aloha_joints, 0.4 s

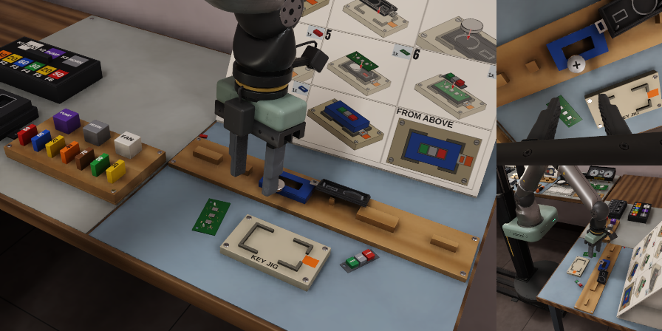R joints 16 35 -5 93 0 57 -3, 540 -194 60, -11 -2 -99, -29 -96 5, 48. Torso joints 394. Camera 36 -449 510, 70 37 -61, 49 -87 3
[0.280, 0.616, -0.093, 1.619, -0.006, 1.003, -0.058, 0.44, 0.394]

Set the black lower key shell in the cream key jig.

[0.216, 0.827, -0.258, 1.240, 0.054, 1.294, 0.459, 0.44, 0.394]
